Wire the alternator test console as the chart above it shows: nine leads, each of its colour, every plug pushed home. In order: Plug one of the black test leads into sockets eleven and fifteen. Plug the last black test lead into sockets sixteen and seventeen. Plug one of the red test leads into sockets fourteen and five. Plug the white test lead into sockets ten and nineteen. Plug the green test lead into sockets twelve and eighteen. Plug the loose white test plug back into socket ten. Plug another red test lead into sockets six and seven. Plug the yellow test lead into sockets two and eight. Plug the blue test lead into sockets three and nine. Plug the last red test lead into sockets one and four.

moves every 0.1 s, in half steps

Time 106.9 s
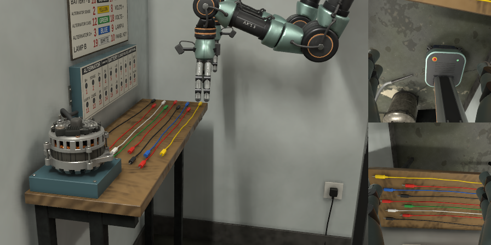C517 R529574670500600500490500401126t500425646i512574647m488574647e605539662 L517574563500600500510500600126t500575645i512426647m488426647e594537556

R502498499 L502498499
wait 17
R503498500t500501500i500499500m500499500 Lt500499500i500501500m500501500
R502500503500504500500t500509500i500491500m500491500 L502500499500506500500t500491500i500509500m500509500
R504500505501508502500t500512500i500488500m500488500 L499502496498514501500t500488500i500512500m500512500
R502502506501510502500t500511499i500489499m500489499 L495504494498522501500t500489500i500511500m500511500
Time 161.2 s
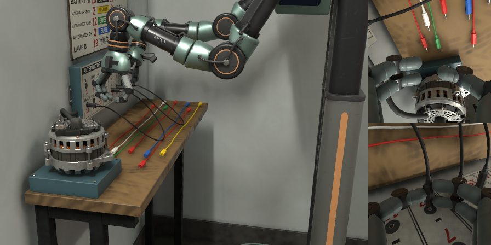C517 R451593659479588457482453413006t500487629i512511630m488511631e542538671 L451584563487599491586506449019t500519630i512483630m488483631e533550552

hold
hold
R488496504500502503500
R479498505501502504500
R475498506501502504500
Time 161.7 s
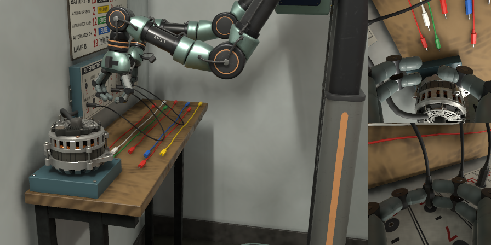C517 R450593660479588457482453414006t500488629i512511630m488511631e541537671 L451583563487599491586506449019t500519630i512483630m488483631e533550552

R472496506
R472496506
R475496506
R485496503
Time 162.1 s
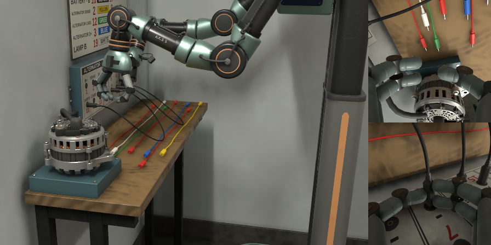C517 R449593660478587457482453414006t500488629i512511630m488511630e539535672 L452583563487599491586507449019t500519630i512483630m488483631e533550553

R494496502
R497496500
R497496500
hold
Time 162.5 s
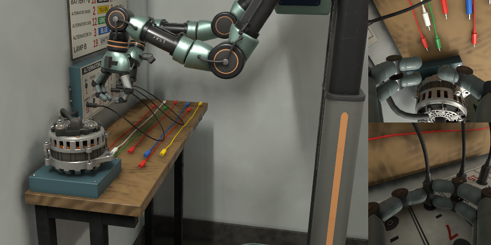C517 R449593660477588457482453414006t500488629i512511630m488511631e541537671 L451584563487599491586506449019t500519630i512483630m488483631e533550553

hold
R502498499500500500500
hold
hold
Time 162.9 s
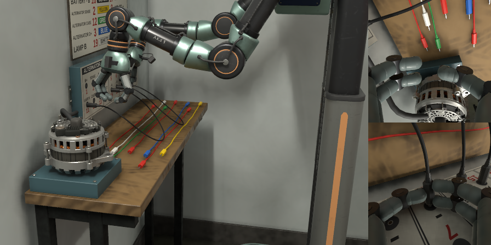C517 R449593660477588457482453414006t500488629i512511630m488511631e541538671 L451584563487599491586506449019t500519630i512483630m488483631e533550553

hold
R503498500
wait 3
Rt500512493i500490495m500489494
Rt500504498i500497499m500497499
Rt500499500i500501500m500501500
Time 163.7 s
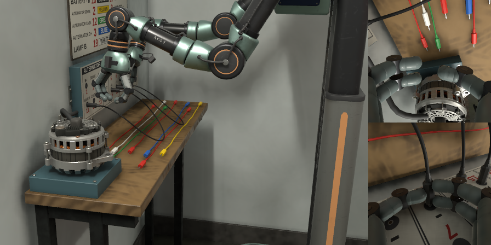C517 R449593660477588457482453414006t500487629i512511630m488511631e541538671 L451584563487599491586506449019t500519630i512483630m488483631e533550552

Rt500498500i500502500m500502500
R502500499t500496500i500503500m500503500
Rt500495500i500504500m500505500
Ri500505500m500505499
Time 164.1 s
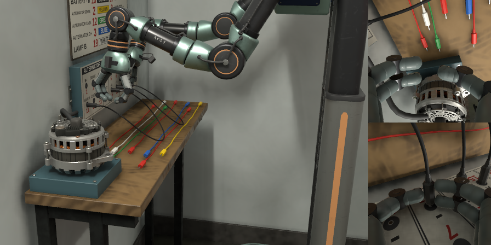C517 R449593660477588457482453414014t500483629i512514630m488514631e541538671 L451584563487599491586506449019t500519630i512483630m488483631e533550552

Rt500498500i500503500
Rm500501500
hold
hold
R508498497501502502500
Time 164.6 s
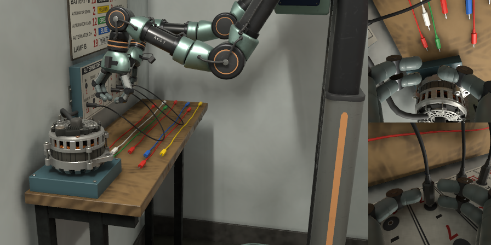C517 R449593660477588457482453414019t500481629i512517630m488517631e541538671 L451584563487599491586506449019t500519630i512483630m488483631e533550552

R512498493t500506500i500495500m500495500
R511498495500502503500
Rm500495500
Rt500498500m500495500
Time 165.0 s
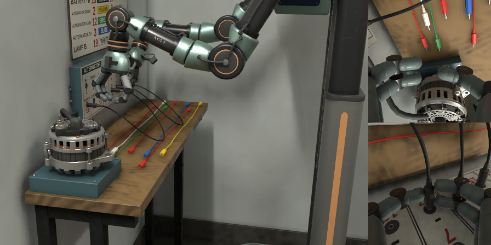C517 R451593659475587458482453414011t500485630i512514631m488513631e544540670 L451584563487599491586506449019t500519630i512483630m488483631e533550552

Ri500501500m500495500
Rt500503497i500497498m500497498
Rt500512493i500492495m500494495
Rt500517490i500487493m500489492
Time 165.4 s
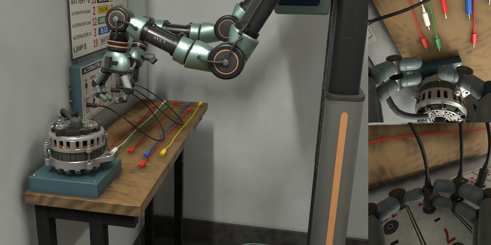C517 R451593659475587458482453414009t500486628i512512629m488511630e544540670 L451584563487599491586506449019t500519630i512483630m488483631e533550552

R503498500m500488493
Rt500515491i500487494m500487493
hold
Ri500486493
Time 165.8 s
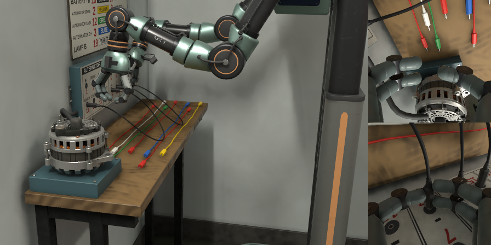C517 R451593659475587458482453414007t500487628i512511630m488510630e544540670 L451584563487599491586506449019t500519630i512483630m488483631e533550552

Rt500515490m500487492
R500498500
R494498502501498502500
R488496504501494502500
R485496506
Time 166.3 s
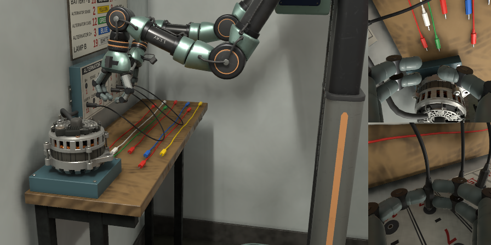C517 R450594659477587457483453413006t500487628i512511630m488510630e542539670 L452583563487599491586506449019t500519630i512483630m488483631e533550552

R482494506
R481496504
R480498503
R476496505
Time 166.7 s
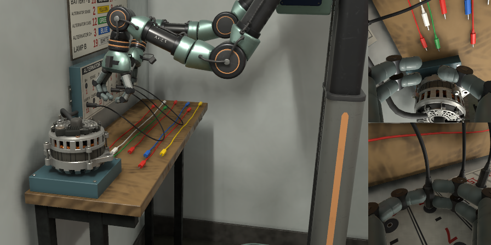C517 R450594659477587457484453413006t500487628i512511630m488510630e541537671 L452583563487599491586507449019t500519630i512483630m488483631e533550553

R475496506
hold
R481496504
R490496503
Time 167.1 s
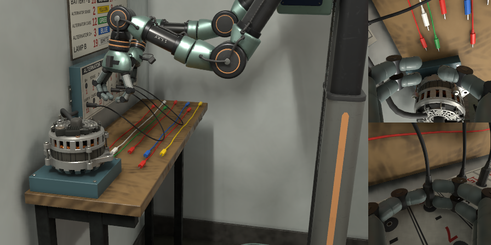C517 R449594660477587457484453413006t500487628i512511630m488510630e540536671 L452583563487599491586507449019t500519630i512483630m488483631e533550553

R496496501
R499496498
R499498498
hold
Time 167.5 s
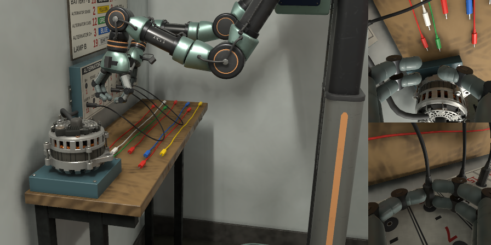C517 R450594660476587457484453413006t500487628i512511630m488510630e542538671 L451584563487599491586506449019t500519630i512483630m488483631e533550553

hold
hold
R502498499
hold
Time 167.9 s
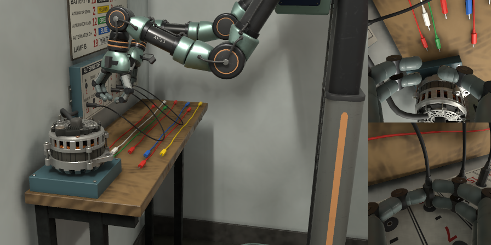C517 R450594660476587457484453413006t500487628i512511630m488510630e542538671 L451584563487599491586506449019t500519630i512483630m488483631e533550553

hold
hold
hold
R503498500
hold
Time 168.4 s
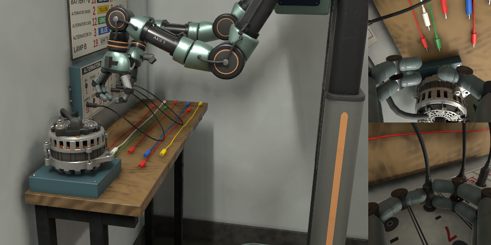C517 R450593660476587457484453413006t500487628i512511630m488510630e542539671 L451584563487599491586506449019t500519630i512483630m488483631e533550552

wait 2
Rt500511494i500491496m500491495
Rt500503499i500498499m500498499
Rt500499500i500501500m500501500
Rt500498500i500502500m500502500
Rt500496500i500503500m500503500
Rt500496500i500503500m500504500
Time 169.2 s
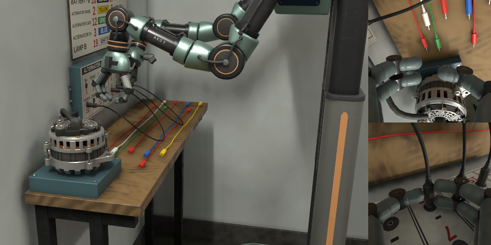C517 R450593660476587457484453413013t500484629i512514630m488513631e542539671 L451584563487599491586506449019t500519630i512483630m488483631e533550552

Ri500503500
Rt500499500m500503500
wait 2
Rt500500501
R505498496499504498500
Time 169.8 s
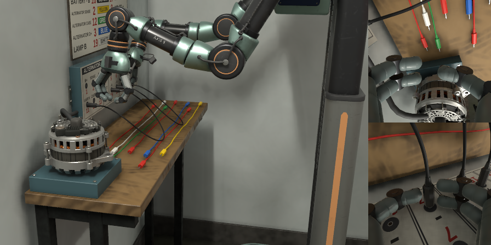C517 R450593660476587457484453413017t500482629i512516630m488517631e542539671 L451584563487599491586506449019t500519630i512483630m488483631e533550552

R506498495499506498500t500506501i500496501m500495500
hold
Rt500505500i500495500m500495500
Rt500498499i500499499m500495499
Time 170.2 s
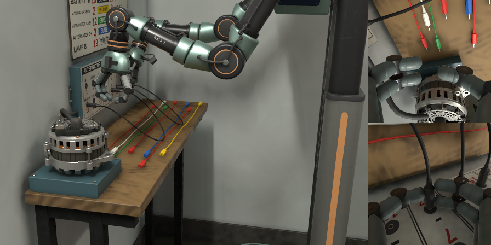C517 R450594659476587458481453414010t500485631i512513631m488513631e543540670 L451584563487599491586506449019t500519630i512483630m488483631e533550552

Rt500504496i500496497m500496497
Rt500511492i500491495m500492495
Rt500517489i500487493m500488493
Rm500488493
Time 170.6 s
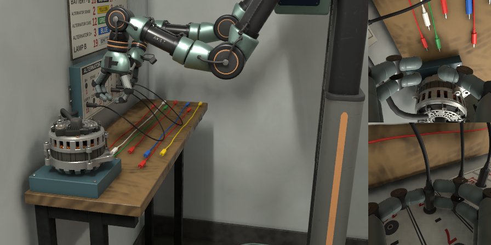C517 R450594659476587458482453414007t500487628i512512630m488511630e543540670 L451584563487599491586506449019t500519630i512483630m488483631e533550552

Rt500516491i500487493m500487493
Rt500515491
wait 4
R502496499
hold
R502494499
hold
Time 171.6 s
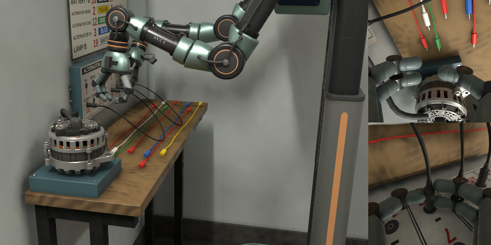C517 R450593659476587458481453414007t500487628i512512630m488511630e543540670 L451584563487599491586506449019t500519630i512483630m488483631e533550552

hold
R502498499501498504500
R502498499501496509500
R498498501
R491496501
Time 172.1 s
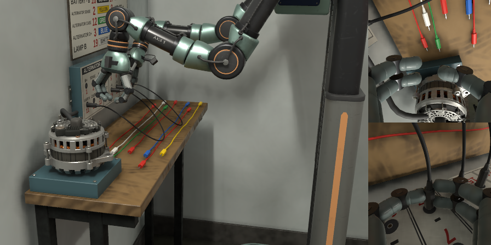C517 R450594659474587458485453413007t500487628i512512630m488511630e544541670 L451584563487599491586506449019t500519630i512483630m488483631e533550552

R490496503
R486494505501500502500
R485496503
R484498502
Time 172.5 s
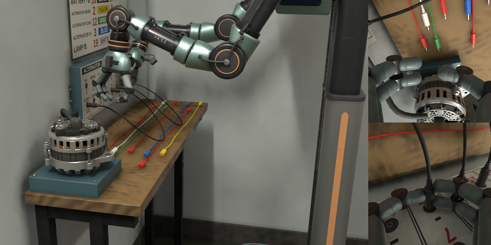C517 R450594659474587458485453413007t500487628i512512630m488511630e543539670 L452583563487599491586506449019t500519630i512483630m488483631e533550553

R481496504
R484494505
R485494503
R488494501
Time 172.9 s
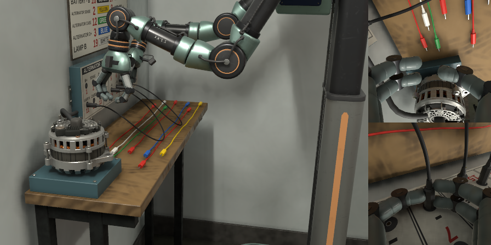C517 R449594660474587458485453413007t500487628i512512630m488511630e542538671 L452583563487599491586507449019t500519630i512483630m488483631e533550553

R496494501
R502494499
R506496498
hold
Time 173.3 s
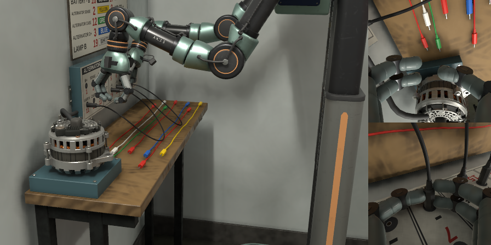C517 R449594660473587458485453413007t500487628i512512630m488511630e544540670 L451584563487599491586506449019t500519630i512483630m488483631e533550553

R505496496
hold
hold
hold
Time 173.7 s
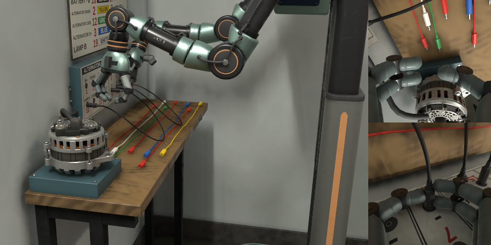C517 R449594659473587458485453413007t500487628i512512630m488511630e544540670 L451584563487599491586506449019t500519630i512483630m488483631e533550552

R503496498t500508496i500493497m500493497 L499508496500496500500
Rt500501500i500499500m500499500 L495518494500492500500
Rt500499500i500501500m500501500 L492526493500490500500
R502498499t500498499i500502499m500503499 L491530491500488500500
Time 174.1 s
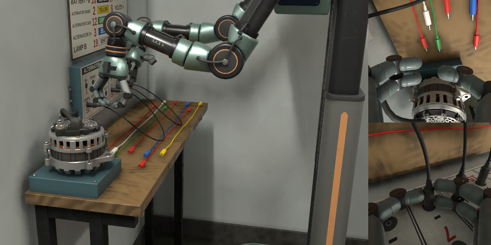C517 R449594659473587458485453413010t500485629i512513631m488512631e544540670 L450587562488599490588506453019t500519630i512483630m488483631e533550552

Rt500497499i500503499m500503499 L489536491501484502500
R504496499 L487538489500484503500
R518486501m500502500 L486542491498482501500
R536478506500502500500 L486544491500482500500
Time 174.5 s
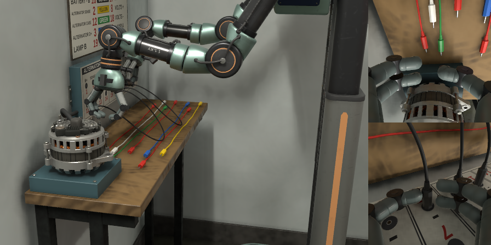C517 R451592659473587458485453413016t500482628i512516630m488515630e545541670 L446597560489599488594506465019t500519630i512483630m488483631e531549551

R548482515502510499500m500501500 L487544489501482502500
R548490522504520495500m500502500 L487540489500484503500
R537500530506530491500t500500501 L489536491500484503500
R525506534505534489500i500501500 L490532493500486500500
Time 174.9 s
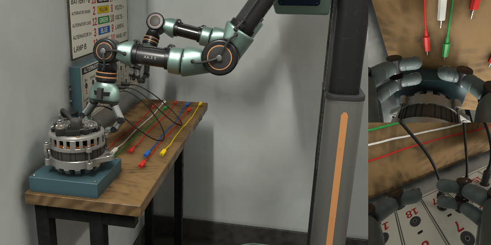C517 R459591665470589465469457416017t500482629i512516630m488517630e554547669 L444606558490599487597507477019t500519630i512483630m488483631e528547551

R517510537506536488500i500501501 L491528494500488500500
R517510537506536488500 L492522496501490502500
R519510536507538490500 L496516495501492502500
R519510536507538490500 L496510495
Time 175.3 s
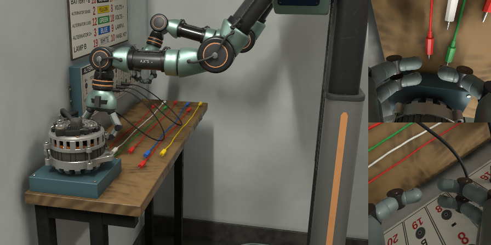C517 R462593672470592476447463424018t500482629i512517631m488517630e557549670 L442610557491599487598507483019t500519630i512483630m488483631e526546551

R518510534506536491500 L499504498498498501500
R516512535505536489500
R514514537506536488500 L503498500
R515514538507536490500
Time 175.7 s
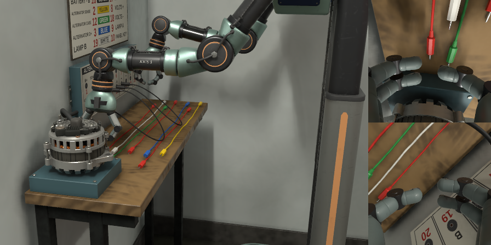C517 R465596679472595487426470439018t500482629i512517631m488517630e559550671 L441611557491599486598507484019t500519630i512483630m488483631e525545551

R514514537507536490500
R516516535507536490500
R514516537506538488500
R513518538506538488500
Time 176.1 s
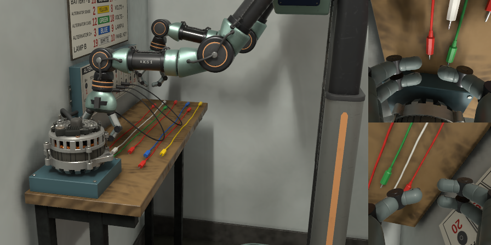C517 R468600688479598500409480463018t500482629i512517631m488517630e559550672 L442611557491599486598507484019t500519630i512483630m488483631e525545551

R510518535506536491500
R512520536506536491500
R512520536506536488500
R510520535506536488500
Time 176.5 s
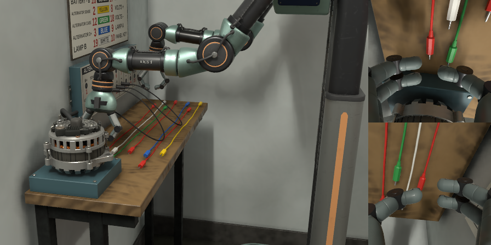C517 R470605696488599508401489488018t500482629i512517631m488517630e556548674 L442611557491599486598507484019t500519630i512483630m488483631e525545551

R510520535506536491500
R512520536506536491500
R509518533506532491500
R509514526504526492500
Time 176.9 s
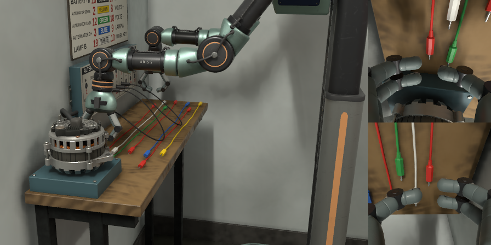C517 R472610704498599514401496513018t500482629i512517631m488517630e552545677 L441611557491599486598507484019t500519630i512483630m488483631e525545551

R509510519504520495500
R505504511502512496500
R504500505
hold
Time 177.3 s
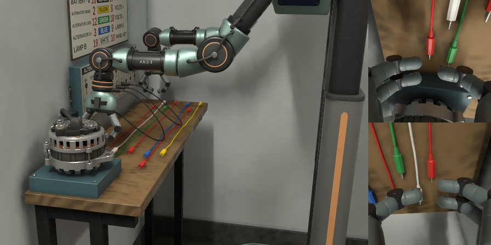C517 R473611706502599515402499520018t500482629i512517631m488517630e549543678 L441611557491599486598507484019t500519630i512483630m488483631e525545551

R503498500
hold
R502500499 L501502502
R500512497 L501518504
R496524495500502500500 L500536510
R495532494 L499544513
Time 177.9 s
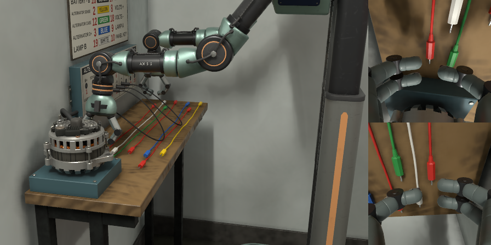C517 R473614706502599515402499520018t500482629i512517631m488517630e548542678 L441615557491599486598507484019t500519630i512483630m488483631e524545552

R495534494 L498542511
R498532494501500502500 L499534506
R499526496 L501526502
R499520496 L494516502
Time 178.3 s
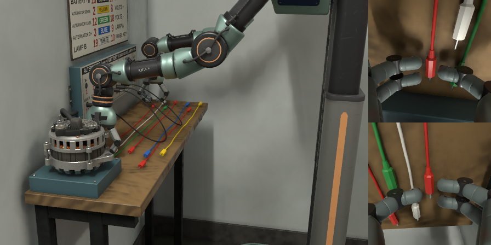C517 R472620705502599515402498521018t500482629i512517631m488517630e545540677 L441623559491599486598507484019t500519630i512483630m488483631e522542554

R500514497 L487508502
R502514499 L485510503
R502514499 L486510501
R502512499 L493510498t500500501
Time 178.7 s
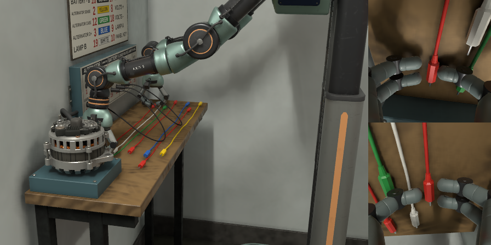C517 R471624704502599515402498521018t500482629i512517631m488517630e543538678 L437625560491599486598506484019t500518629i512483630m488483631e515537556

R502510499 L499506498
R504506499 L504502499
hold
hold
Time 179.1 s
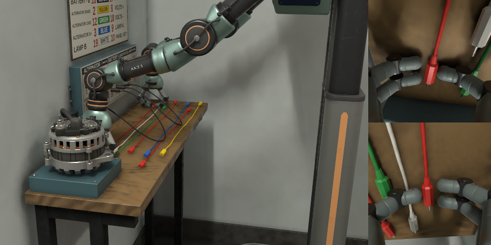C517 R471626704501599515402498521017t500482629i512517630m488517630e542537678 L437626560491599486598507484018t500517629i512483630m488483631e514535556

Rt500504500i500496500m500496500 Lt500497501i500504501m500504500
Rt500505500i500495500 Lt500496501m500505500
Rm500496500 Li500505501m500505500
Rt500503501i500496501m500495501 Lt500497500i500505500m500505500
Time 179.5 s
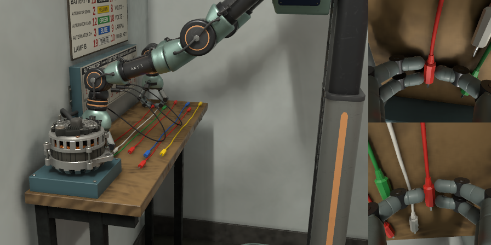C517 R471626704501599515402498521011t500486629i512513630m488514630e542537678 L436626560490599486598507484011t500514629i512486630m488486631e514535556

Rt500499500i500500501m500500501 Lt500502500i500505500m500500499
Rt500502498i500498499m500498498 Lt500500499i500501500m500502499
Rt500506496i500495498m500495497 Lt500496497i500502498m500504497
Rt500508496i500494498m500493497 Lt500493496i500503498m500506497
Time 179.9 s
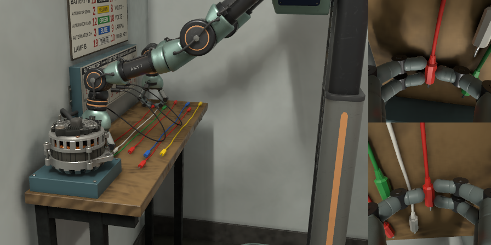C517 R471626704501599515402498521009t500486629i512512630m488512630e542537678 L436626560490599486598507484010t500515629i512488630m488488630e514535556

Ri500494498 Li500504498
Lt500494497i500505499
Lm500506498
hold
Lt500494497i500505498
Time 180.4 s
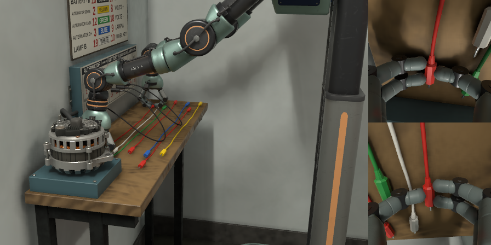C517 R471626704501599515402498521008t500487629i512512630m488512630e542537678 L436626560490599486598507484008t500514628i512488630m488488630e514535556

hold
hold
R503490498t500511493i500491495m500491495 L506486498504500499500t500489494i500508496m500509495
R503480498t500516490i500487493m500487493 L505472496509500499500t500485491i500512494m500513493
R504476492i500486493 L506468491513502498500i500513493
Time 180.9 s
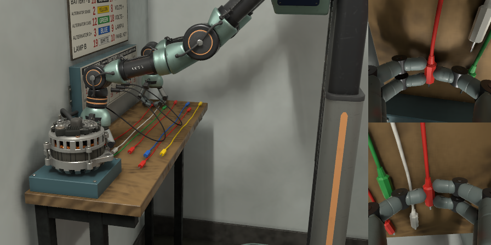C517 R471624704501599515402498521007t500488629i512511630m488511630e543538678 L437623560491599490598507484007t500513628i512489630m488489630e516538554

R508478484t500516489m500486492 L510476490518502497500t500485490m500514492
R509482481 L510484490516502498500i500513493
R508486484 L506486495514502499500
R506486491500496503500 L507472502510508500500
